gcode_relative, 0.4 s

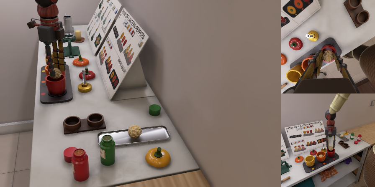R 403 325 125, 0 0 -100, -50 -87 0, 41. Camera 478 -724 630, 22 83 -52, 97 -23 4

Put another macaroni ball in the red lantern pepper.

G91 G1 X-0.4 Y0.0 Z-17.8 A0.1 B0.2 C-0.2 S32.8
